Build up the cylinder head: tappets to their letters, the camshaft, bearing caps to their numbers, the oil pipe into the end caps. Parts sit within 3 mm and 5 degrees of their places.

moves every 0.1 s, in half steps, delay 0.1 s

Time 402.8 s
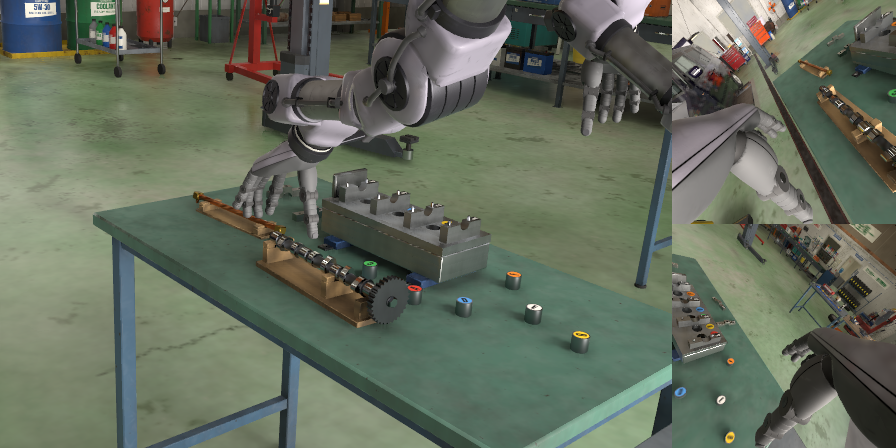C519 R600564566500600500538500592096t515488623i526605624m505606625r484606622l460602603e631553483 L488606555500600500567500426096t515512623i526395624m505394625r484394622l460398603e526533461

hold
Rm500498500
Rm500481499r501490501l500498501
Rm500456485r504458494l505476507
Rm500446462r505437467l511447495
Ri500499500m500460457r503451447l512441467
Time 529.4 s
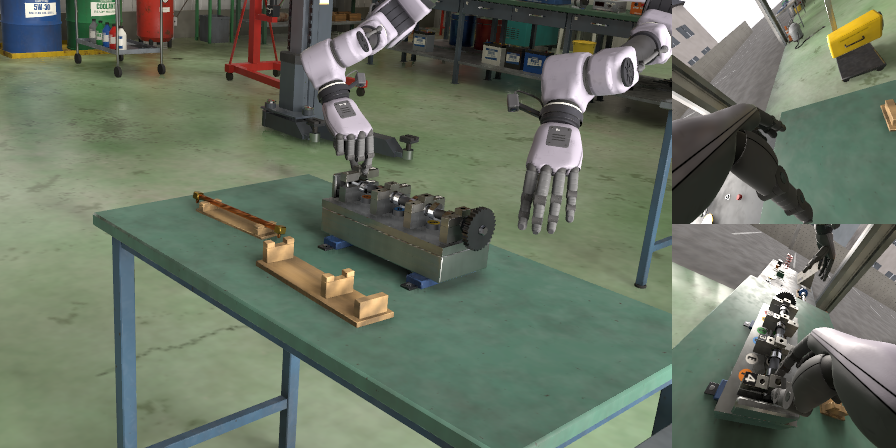C519 R518614664512599509547502412005t515532624i521559626m505545562r488543556l472541551e533552751 L583600563500600500531500595096t515512623i526395624m505394625r484394622l460398603e651528638

R500510498
R500510498
R500510500
R500510500
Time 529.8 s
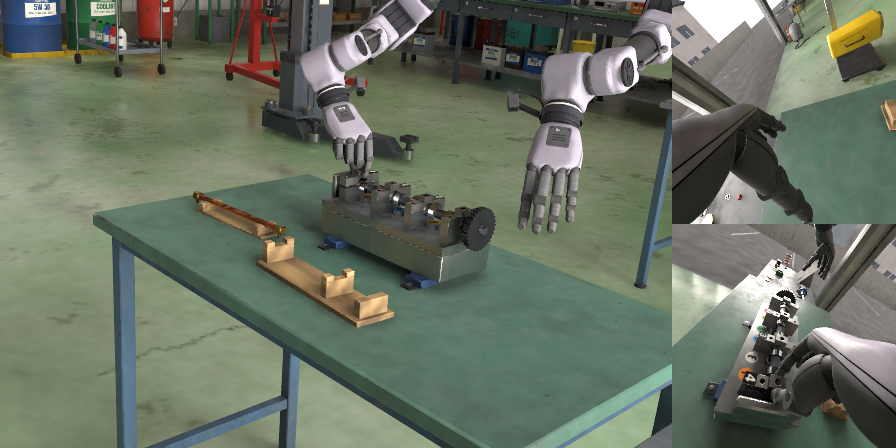C519 R518616664513599509547502412005t515532624i521559626m505545562r488543556l472541551e534553750 L583600563500600500531500595096t515512623i526395624m505394625r484394622l460398603e651528638

hold
R500500500
R500500502
hold
hold
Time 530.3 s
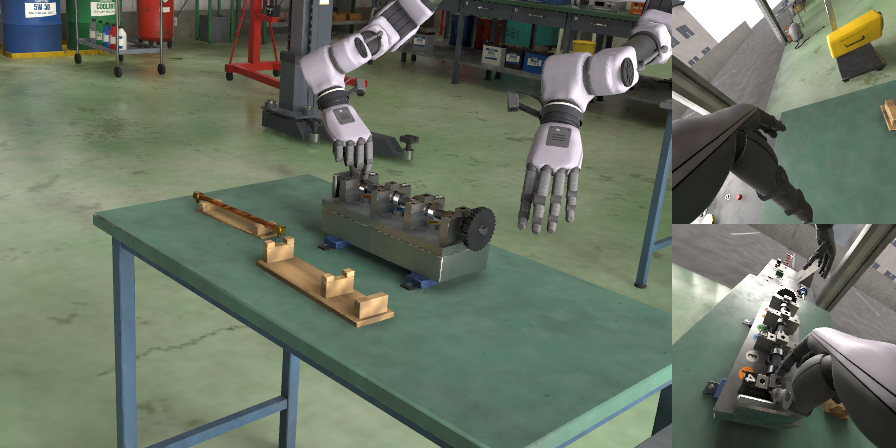C519 R518617664513599509547502412005t515532624i521559626m505545562r488543556l472541551e535554750 L583600563500600500531500595096t515512623i526395624m505394625r484394622l460398603e651528638

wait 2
Rt503512496i499487495
R500498502t501505499i499494498
Rt500499500i500501500
R500498500
Rt500499500
Rt500498500i500500499
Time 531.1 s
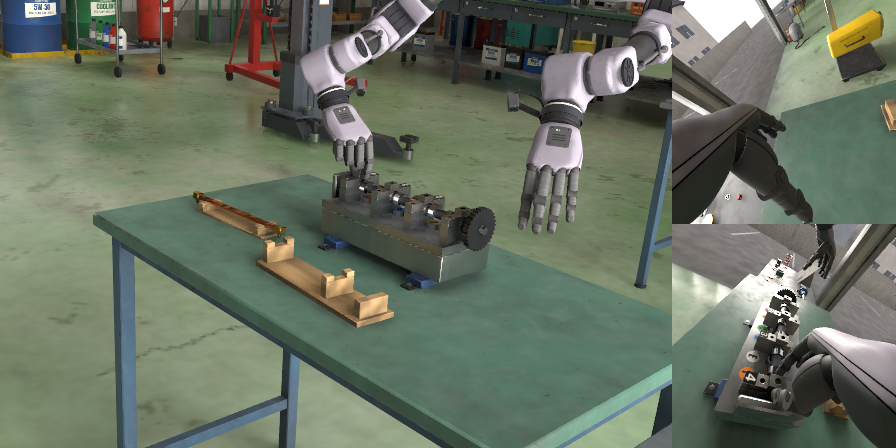C519 R518617664513599509547502412007t515531624i522561626m505545562r488543556l472541551e534553750 L583600563500600500531500595096t515512623i526395624m505394625r484394622l460398603e651528638

Rt500497500i500501499
Rt500493500i500505499m500500502r500499502l500499501
Rt500492501i500506500m500499506r500499505l500499504
Rt500491501i500504500m500498507r500499505l500499504
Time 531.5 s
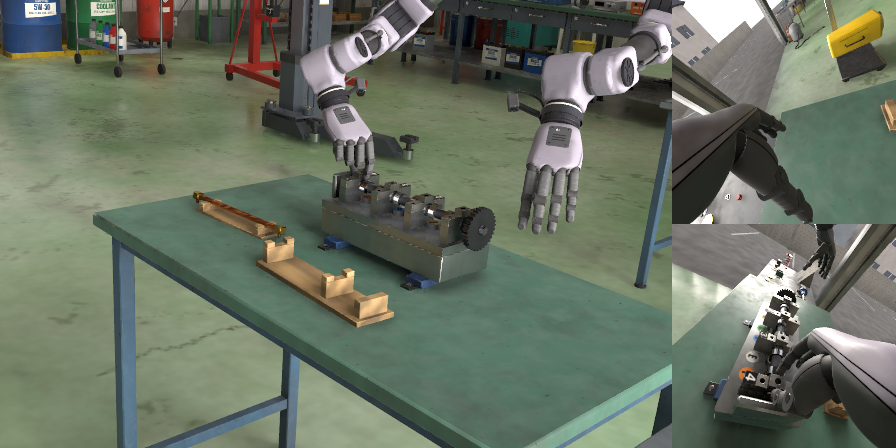C519 R518617664513599509547502412009t515530623i522564625m505545564r488542557l472540552e534553750 L583600563500600500531500595096t515512623i526395624m505394625r484394622l460398603e651528638

Rt500491501i500501500m500499507r500499505l500499505
Ri500499500m500500506r500499505l500499504
R498492504t499491501r500499504l500499503
R498478504t499491502r500499503l500499502
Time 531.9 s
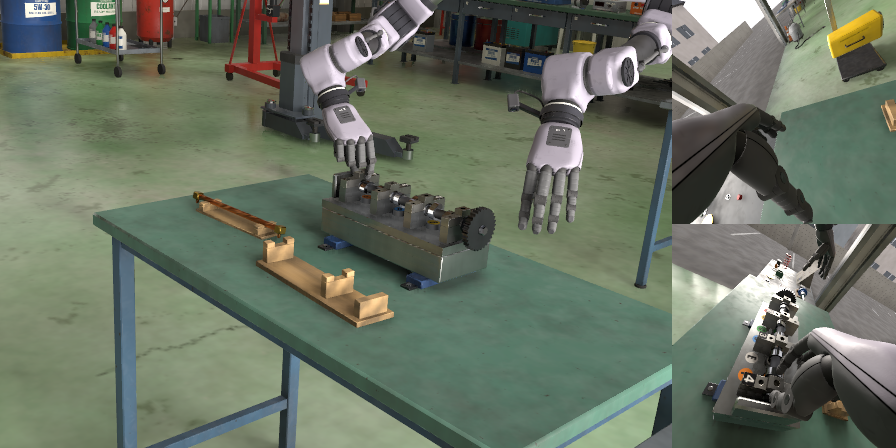C519 R518616664513599509547502412013t516527623i522566625m505543573r489541564l473539558e534553750 L583600563500600500531500595096t515512623i526395624m505394625r484394622l460398603e651528638

R498472504t499492501
R500474500t500500501
R500482500t500506500
R500492500t500507499
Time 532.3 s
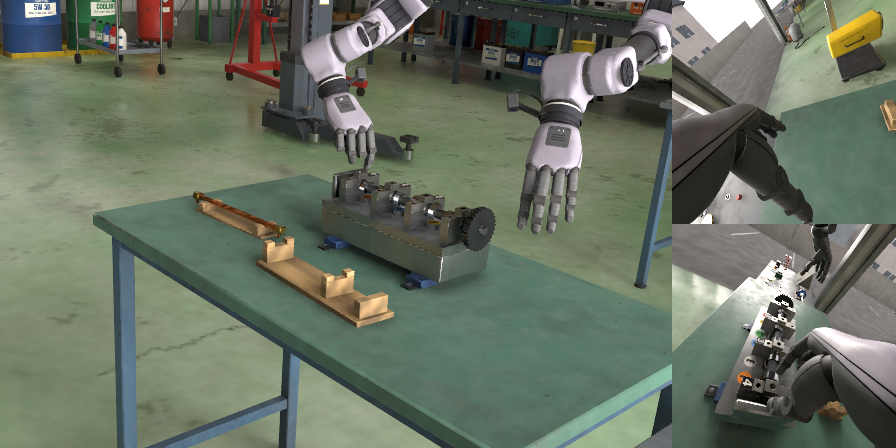C519 R518611664512599509547502412019t515520625i522566625m505543574r489540566l473538559e532550752 L583600563500600500531500595096t515512623i526395624m505394625r484394622l460398603e651528638

Rt500505499
hold
hold
Rt500499501i500503501m500500502
Rt500490502i501513503m500501514
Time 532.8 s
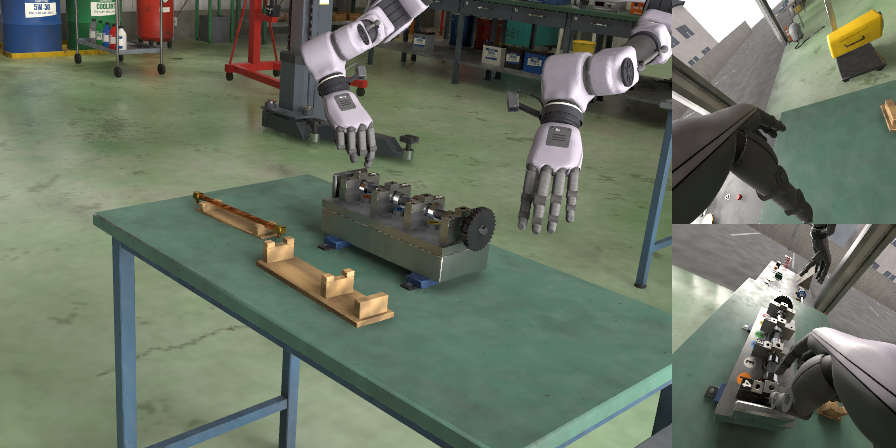C519 R518610664513599509547502412013t515526624i522566625m505543574r489540566l473538559e531549753 L583600563500600500531500595096t515512623i526395624m505394625r484394622l460398603e651528638

Rt500476502i502523502m500513534
Rt500469499i503532499m500543546
Rt500472497m500554534
Ri501514497m500546514
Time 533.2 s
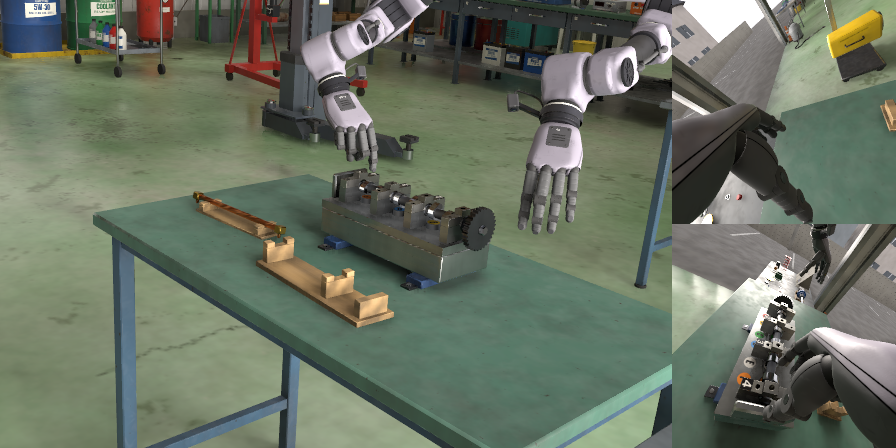C519 R518610664513599509547502412055t515504626i524590628m505558611r489540566l473538559e531549753 L583600563500600500531500595096t515512623i526395624m505394625r484394622l460398603e651528638

Ri501506498m500525501
hold
Rm500504500
hold
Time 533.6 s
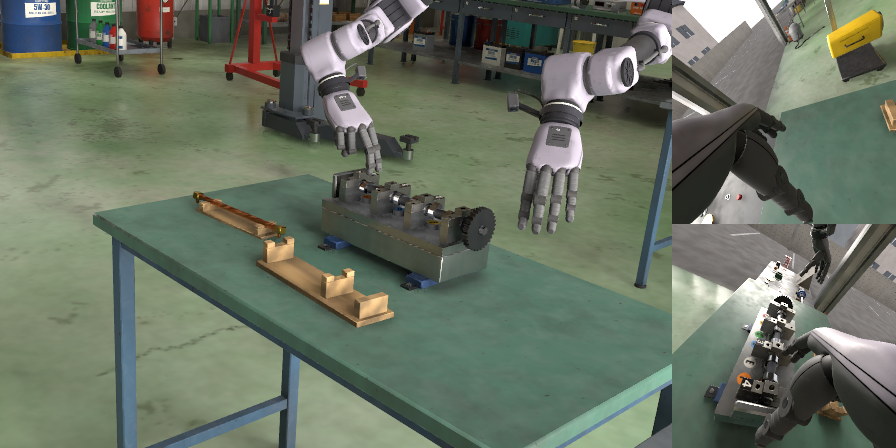C519 R518610664513599509547502412096t515488623i526605624m505605625r489540566l473538559e531549753 L583600563500600500531500595096t515512623i526395624m505394625r484394622l460398603e651528638

hold
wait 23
R466500506500516502500t500507502i499493502m500497500
R431502512500536504500t500511502i499489502m500493500
R409506518500548506500t500513501i499487501m500491500
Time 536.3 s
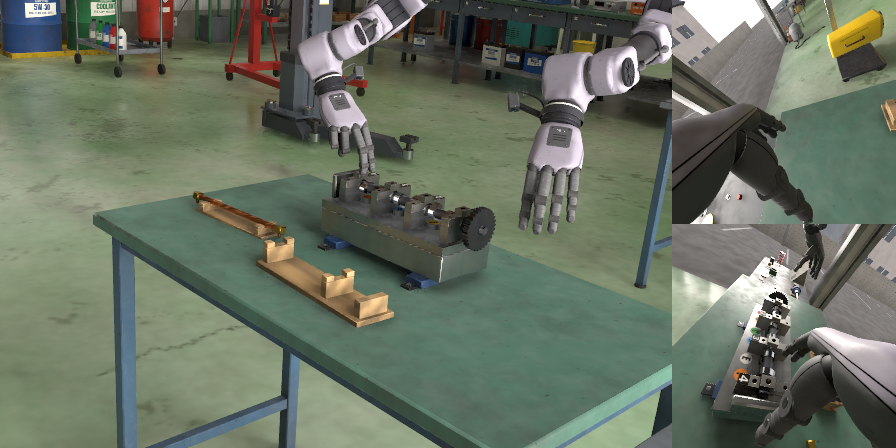C519 R513611665512599508539502408096t515491624i526601625m505605625r489540566l473538559e530548754 L583600563500600500531500595096t515512623i526395624m505394625r484394622l460398603e651528638

R401516518499554508500t500511500i499489500m500490500
R399532519499558508500t500509499i499491499m500490500
R403546518501558508500t500509500i499491500m500489500
R403556516501560510500t500510500i499490500m500489500
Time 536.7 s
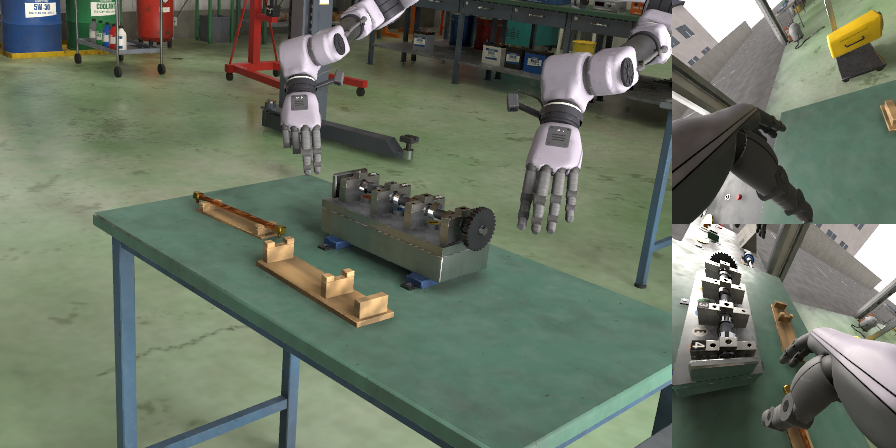C519 R491615669510599503499503400068t515506624i524586625m505592625r489540566l473538559e527543757 L583600563500600500531500595096t515512623i526395624m505394625r484394622l460398603e651528638

R403558516501560510500t500511500i499489500m500489500
R407558516501558510500t500510500i500495500m500489500
R409558514501556510500t500503500i500495500m500490500
R419554513499550510500t500502500i500496500m500495500
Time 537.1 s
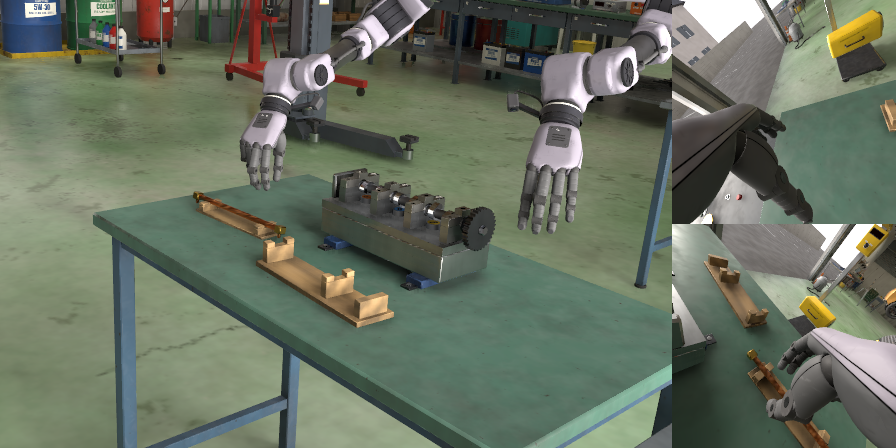C519 R470628673505600501456503410043t515518625i523576625m505577625r489540566l473538559e532551750 L583600563500600500531500595096t515512623i526395624m505394625r484394622l460398603e651528638

R431546510501544508500t500499500i500499500m500499500
R450538507500532506500t500505499i500498499m500498499r500500499
R470530502500520506500t500501500i500499500m500498500r500500501
R486520503502510504500t500501500m500499500
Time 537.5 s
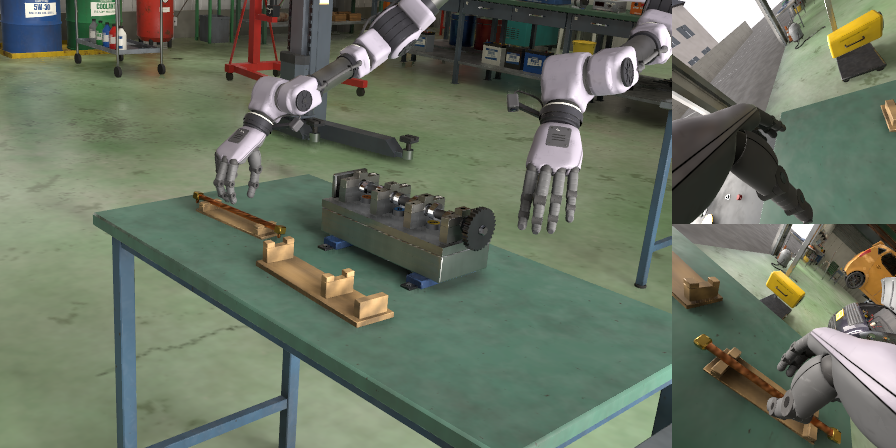C519 R457637676501600499433500426037t515520624i523572625m505573625r489540565l473538559e534555736 L583600563500600500531500595096t515512623i526395624m505394625r484394622l460398603e651528638

Rt500505500i500497500m500497500r500500499
Rt500501500i500501500m500499500r500500499
Ri500501500m500501500
R500504498t500501500i500499500m500499500r500500501
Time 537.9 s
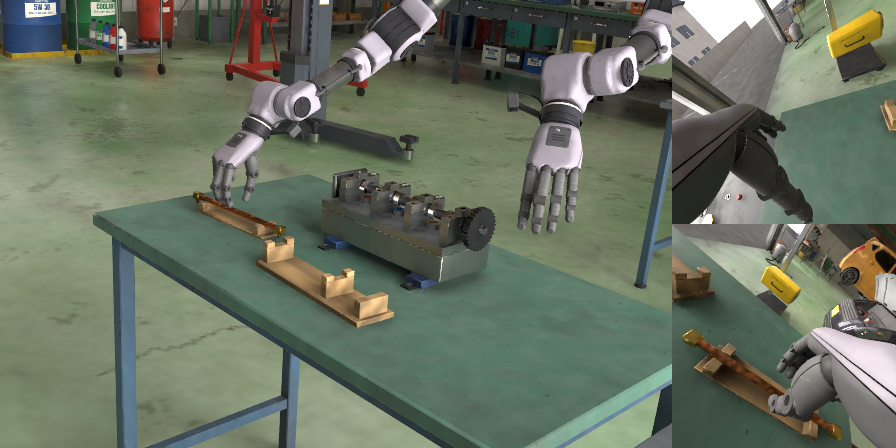C519 R456639676500600500431500428034t515522624i523572625m505571625r489540565l473538559e535556732 L583600563500600500531500595096t515512623i526395624m505394625r484394622l460398603e651528638

R500516500t500504500i500495500m500495500
R500528500t500505500m500495500
R500528500t500504500i500495500m500495500
R500522498t500504500i500495500m500495500
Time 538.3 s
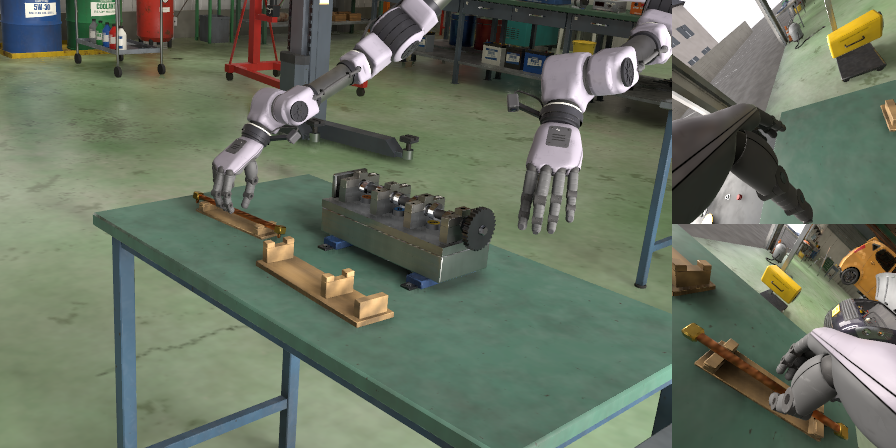C519 R456643676500600500431500428026t515526624i522568625m505567625r489540566l473538559e535556728 L583600563500600500531500595096t515512623i526395624m505394625r484394622l460398603e651528638

R500512500t500504500i500495500m500495500
R500504500t500504500i500495500m500495500
Rt500504500i500495500m500495500
Rt500504500i500495500m500495500
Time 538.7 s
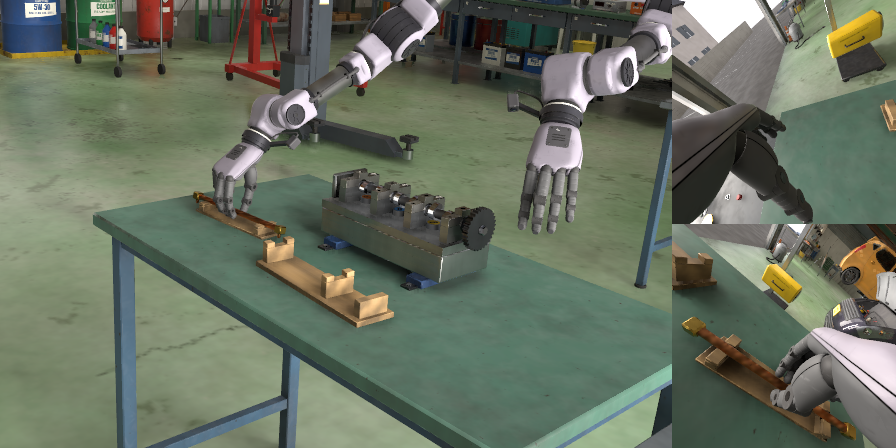C519 R456645676500600500431500428015t515531624i522561625m505561625r489540566l473538559e535555723 L583600563500600500531500595096t515512623i526395624m505394625r484394622l460398603e651528638

Rt500504500i500495500m500495500
R500500500t500502500i500495500m500495500
Rt500499500i499494500m500500499
Rt500507498i500497499m500497498r500500499
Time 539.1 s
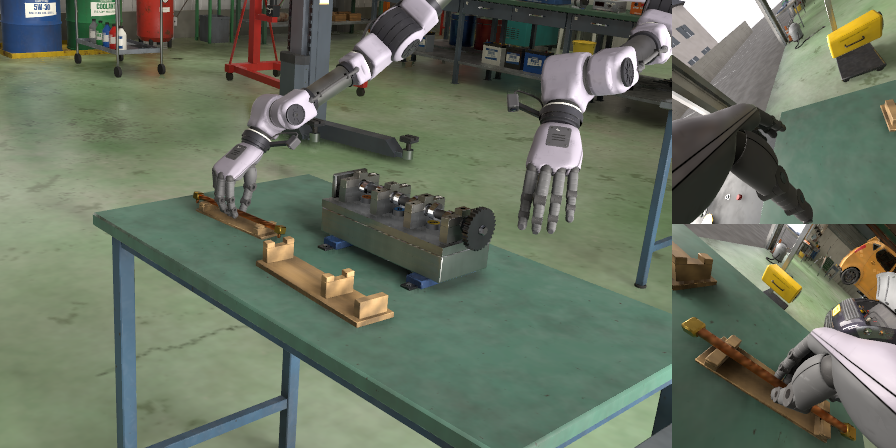C519 R456645676500600500431500428009t515532625i521556626m505556626r489540566l473538559e535555723 L583600563500600500531500595096t515512623i526395624m505394625r484394622l460398603e651528638

Rt501515495i500496497m500495497r500500497l500500498
Rt502520493i500493496m500492497
Rt502518494r500500497l500500497
Rt502516495r500500497
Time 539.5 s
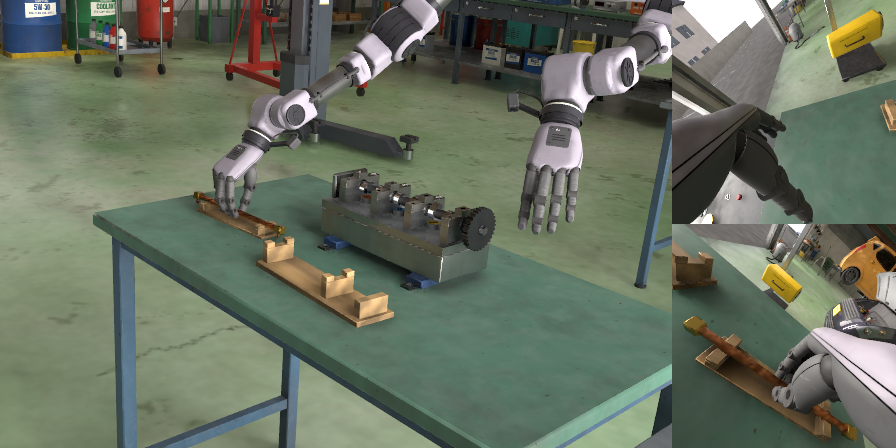C519 R456645676500600500431500428007t515535624i521556625m505556625r489540563l473538557e535555723 L583600563500600500531500595096t515512623i526395624m505394625r484394622l460398603e651528638

Rm500492496r500500497l500500498
R500494500r500500497l500500498
R500466500
R504436500r500501497l500501498
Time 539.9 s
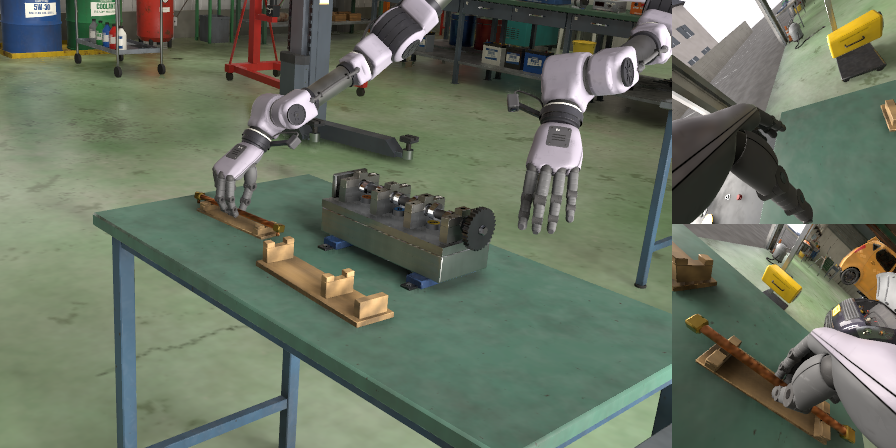C519 R456644676500600500431500428007t515534624i521556625m505556625r489540560l473538554e535555723 L583600563500600500531500595096t515512623i526395624m505394625r484394622l460398603e651528638

R533422488
R566420472500502498500
R588428462502502498500r500501499l500501498
R594434460502502498500
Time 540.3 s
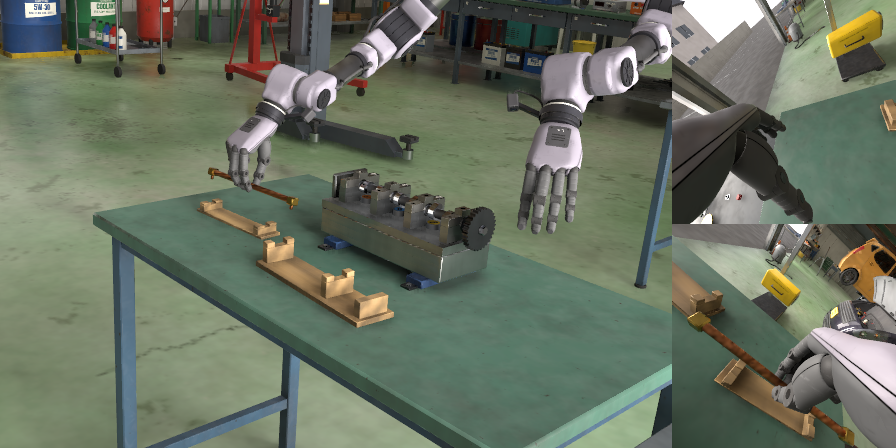C519 R465627672500600501430501429006t515534624i521556625m505556625r488541557l473539553e536556743 L583600563500600500531500595096t515512623i526395624m505394625r484394622l460398603e651528638

R595438458502502496500
R596446460503502492500r500501499l500501499
R597452458505502492500
R599454456507502492500
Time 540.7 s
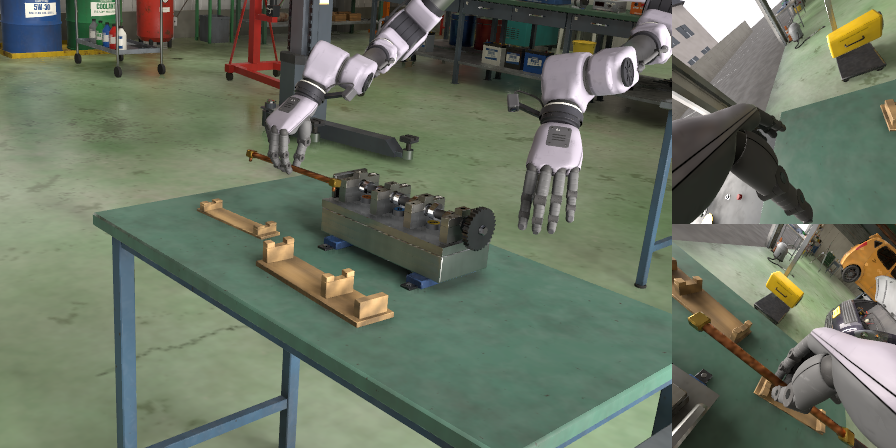C519 R486615663503600503429504430006t515534624i521556625m505556625r488542556l472540551e540558751 L583600563500600500531500595096t515512623i526395624m505394625r484394622l460398603e651528638

R601456453507504490500
R603460453509504489500
R605468453507504492500
R607478451506502494500
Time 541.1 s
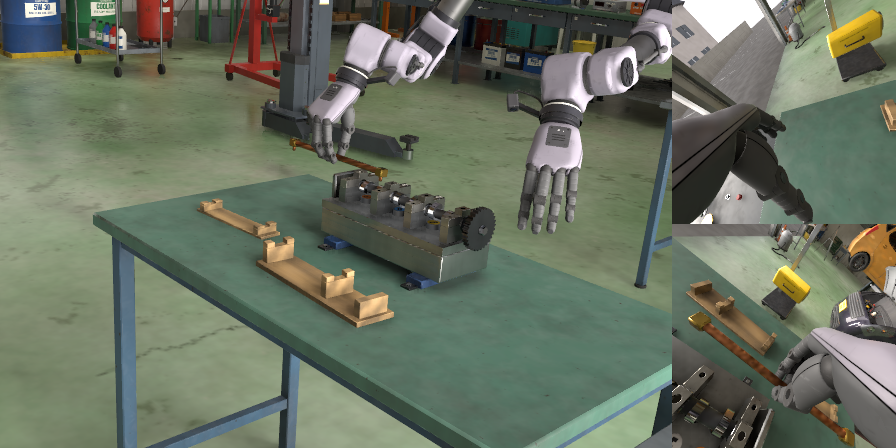C519 R508606654509599508427512433006t515535624i521556625m505556625r488543556l472540551e551567743 L583600563500600500531500595096t515512623i526395624m505394625r484394622l460398603e651528638

R611492451
R603504453504500496500
R594510460
R576512467
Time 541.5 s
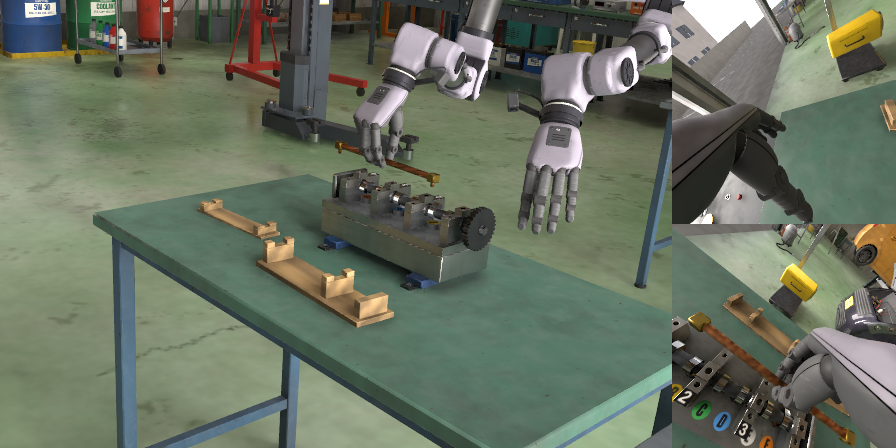C519 R531605644512599511426516434006t515535624i521556625m505556625r488543556l472540551e575576726 L583600563500600500531500595096t515512623i526395624m505394625r484394622l460398603e651528638

R551518479
R529522486
R512514495
hold
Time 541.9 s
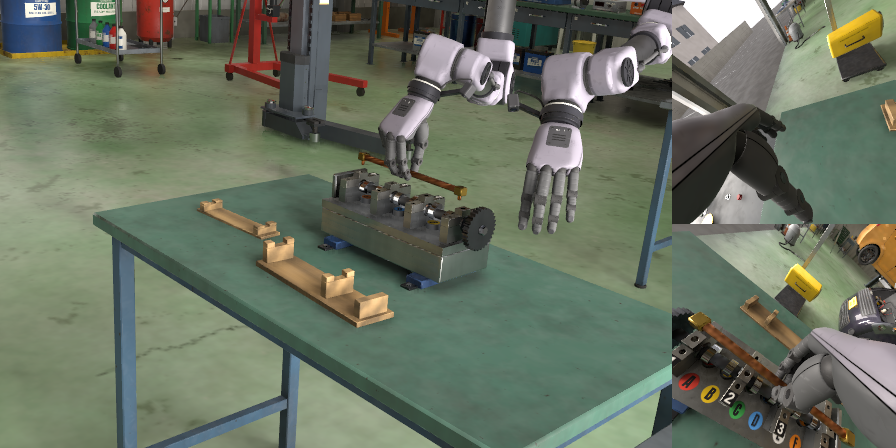C519 R541608640512599511427517434006t515535624i521556625m505556625r488543556l472540551e589577720 L583600563500600500531500595096t515512623i526395624m505394625r484394622l460398603e651528638

R500500500
hold
hold
R500504500502496498500
R498510500504490498500
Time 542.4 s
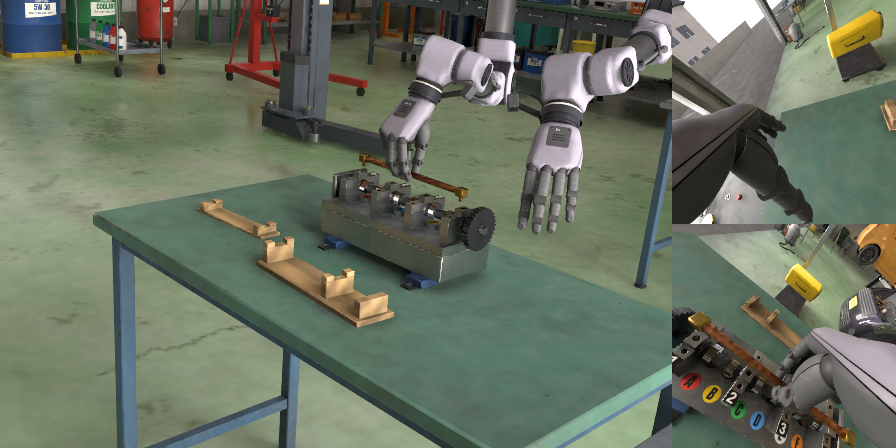C519 R541609640513599511427517434006t515535624i521556625m505556625r488543556l472540551e589577720 L583600563500600500531500595096t515512623i526395624m505394625r484394622l460398603e651528638

R498510500506490498500
R500508500504494498500
R500504498502496498500
R500502500
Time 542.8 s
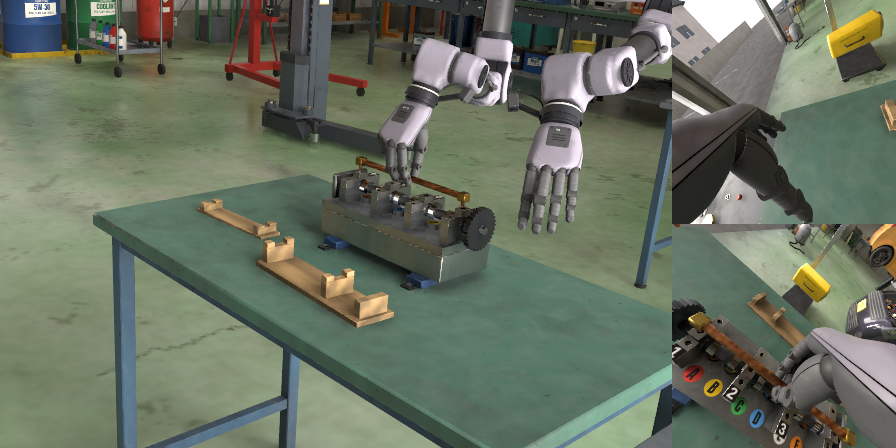C519 R541611640514598515431521430006t515535624i521556625m505556625r488543556l472540551e588577720 L583600563500600500531500595096t515512623i526395624m505394625r484394622l460398603e651528638

hold
hold
hold
R500502500
R500504500
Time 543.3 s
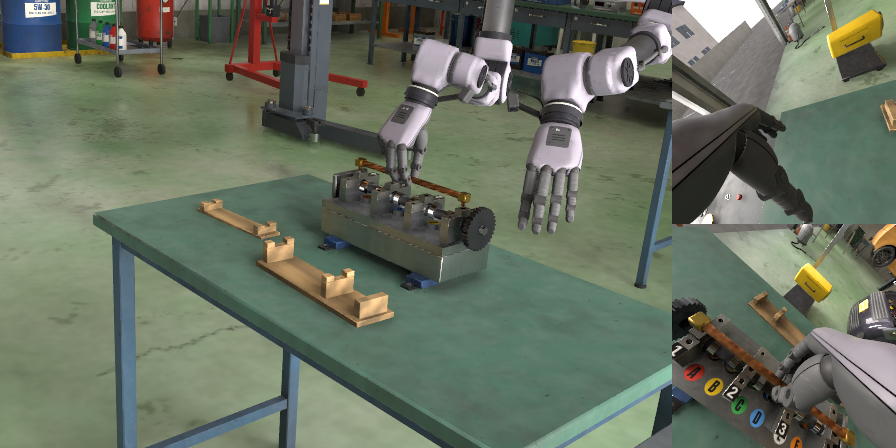C519 R541611640514598516432521430006t515535624i521556625m505556625r488543556l472540551e587577720 L583600563500600500531500595096t515512623i526395624m505394625r484394622l460398603e651528638

R500506500502500498500
R500508500
R498510500
R500512500
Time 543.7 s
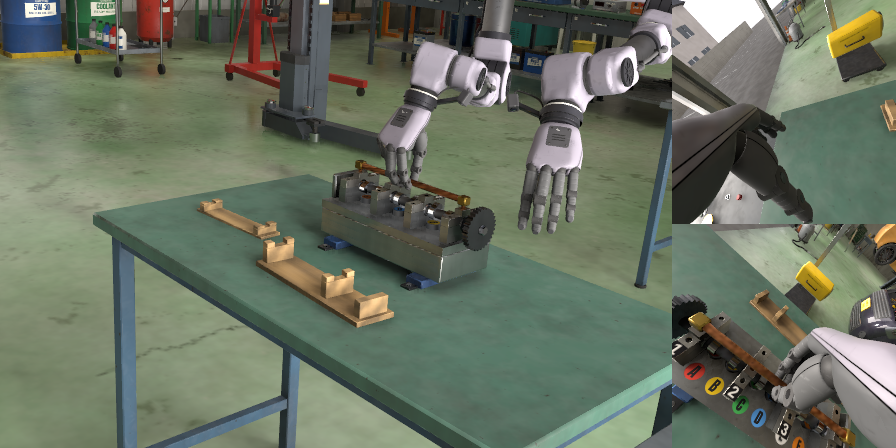C519 R541613640515598516432522430006t515535624i521556625m505556625r488543556l472540551e587576720 L583600563500600500531500595096t515512623i526395624m505394625r484394622l460398603e651528638

R500510500
R500506500
R500504500
hold
R500500500
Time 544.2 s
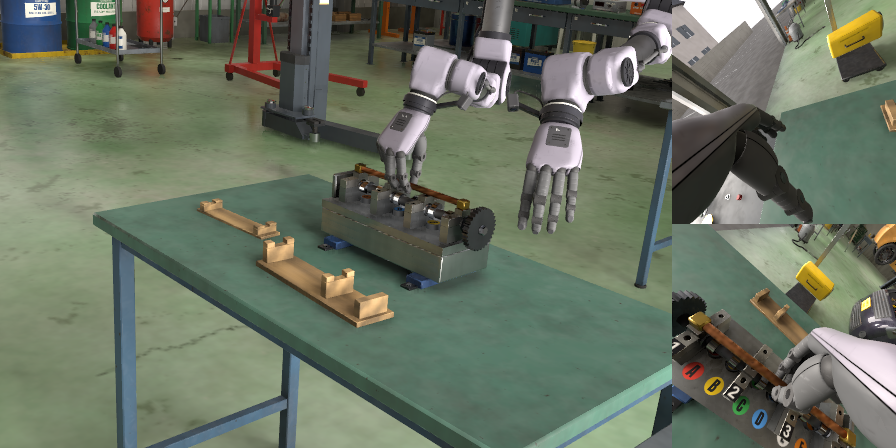C519 R541614640515598516432522430006t515534624i521556625m505556624r488543556l472540551e587577720 L583600563500600500531500595096t515512623i526395624m505394625r484394622l460398603e651528638

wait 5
Rt501515495
R500502502t500507498i500496499m500497499
Rt500499500i500501500m500500501
Rm500501500
R502500500i500501500
Rt500499500i500501500m500501499
Ri500502500m500502500
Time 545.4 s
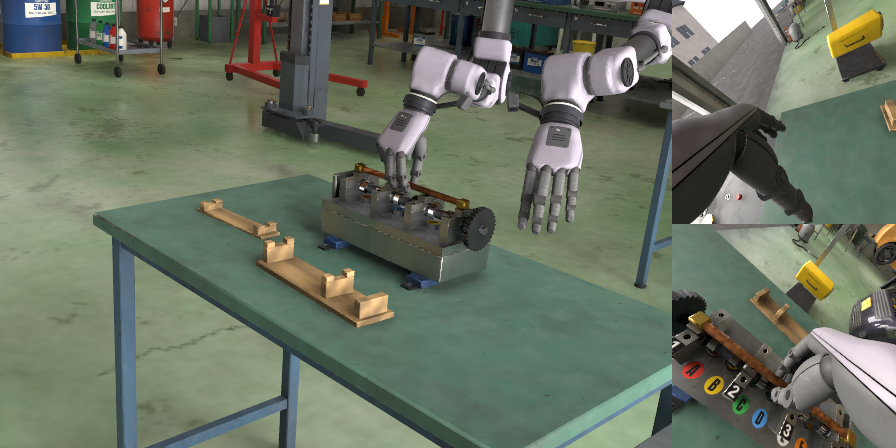C519 R541615640515597517432522430009t515533624i521558625m505557625r488543556l472540551e587577720 L583600563500600500531500595096t515512623i526395624m505394625r484394622l460398603e651528638

R500498500t500495500i501506500m500506500r500500501l500500501
Rt500494500i501507500m500508500r500499505l500499504
Rt500496500i501506500l501497505
Rr500499505l501498506
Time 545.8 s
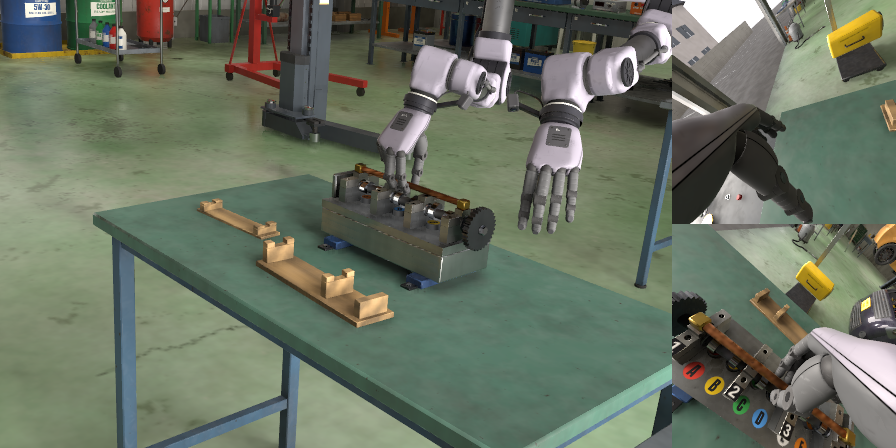C519 R541614640515598516432522430019t515529624i522563625m505563625r488542557l472540552e587577720 L583600563500600500531500595096t515512623i526395624m505394625r484394622l460398603e651528638

R500496502498502502500r500499505
R499472512494502504500r500499504l500500503
R500448528488500507500r500499503l500500502
R500438558475500514500
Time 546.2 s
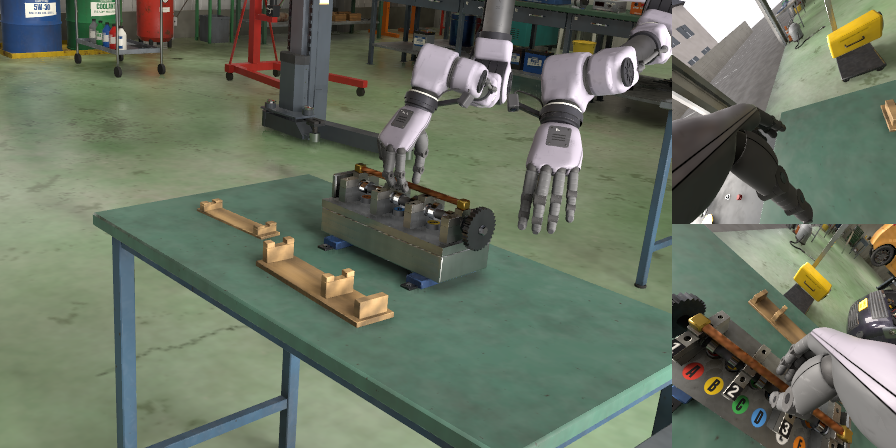C519 R541612641513598514431520430024t515527624i522566625m505566625r489541564l473538558e588577721 L583600563500600500531500595096t515512623i526395624m505394625r484394622l460398603e651528638

R502440586465502520500
R502440600460502525500
R500442596460502525500
R499450580465502520500
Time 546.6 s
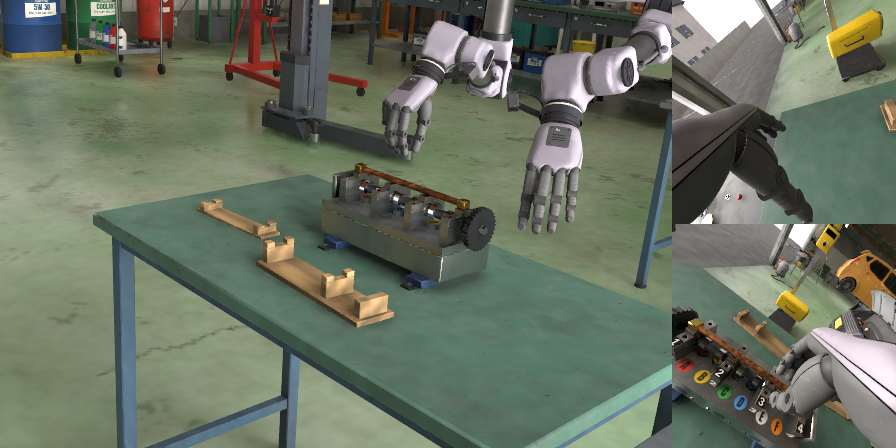C519 R541598656499600491430493429024t515527624i522566625m505566625r489540566l473538559e593577747 L583600563500600500531500595096t515512623i526395624m505394625r484394622l460398603e651528638

R500458566469502516500
R501466554475500514500
R500476538483500511500
R501490518
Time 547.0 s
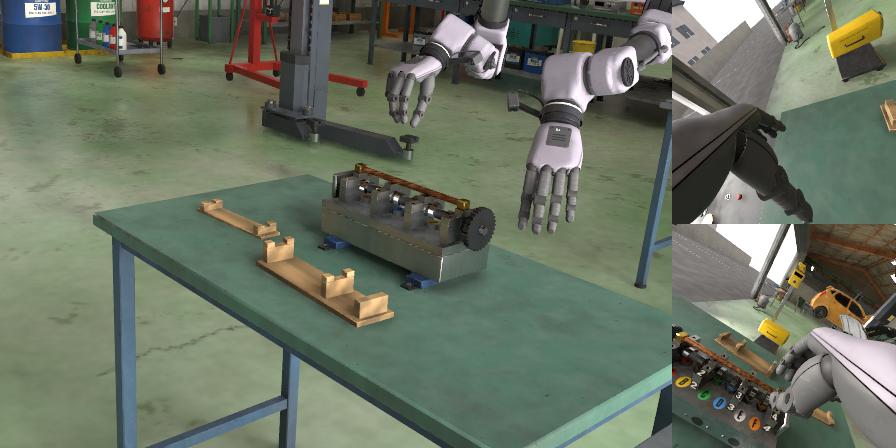C519 R541588670485594469432468435024t515527624i522566625m505566625r489540566l473538559e593567776 L583600563500600500531500595096t515512623i526395624m505394625r484394622l460398603e651528638

hold
R500500500
hold
hold
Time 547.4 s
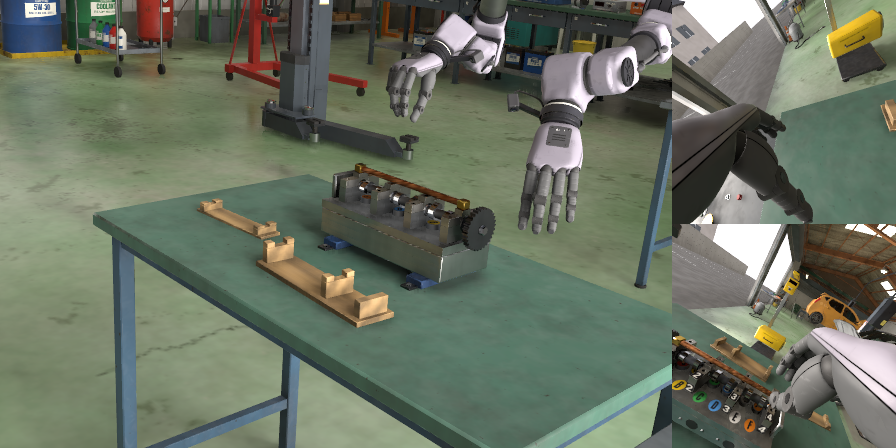C519 R541587673483592466432464436024t515527624i522566625m505566625r489540566l473538559e593565781 L583600563500600500531500595096t515512623i526395624m505394625r484394622l460398603e651528638

hold
hold
hold
hold
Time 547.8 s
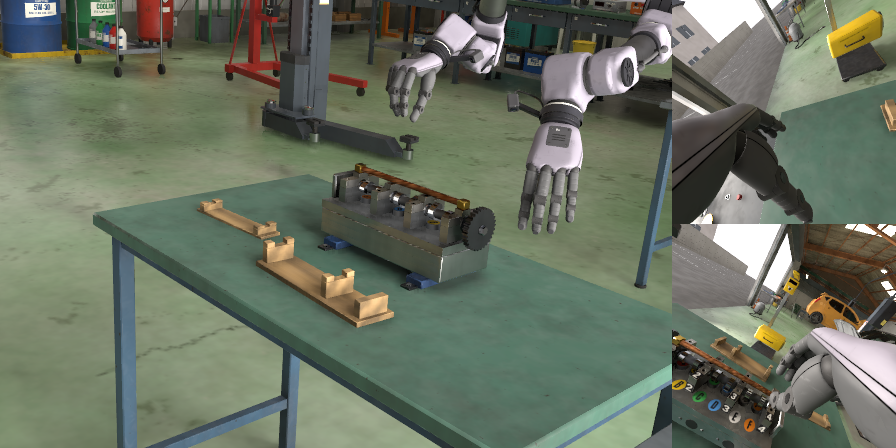C519 R541587673483592466432464436024t515527624i522566625m505566625r489540566l473538559e593565781 L583600563500600500531500595096t515512623i526395624m505394625r484394622l460398603e651528638

hold
hold
hold
hold
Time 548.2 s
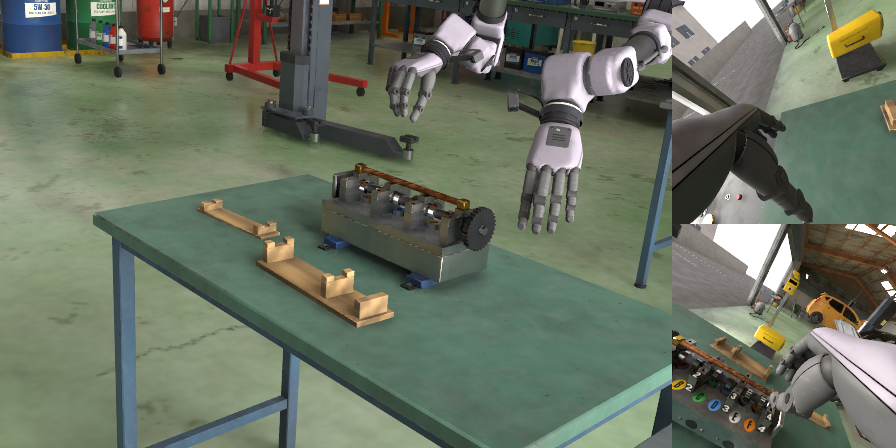C519 R541587673483592466432464436024t515527624i522566625m505566625r489540566l473538559e593565781 L583600563500600500531500595096t515512623i526395624m505394625r484394622l460398603e651528638

done
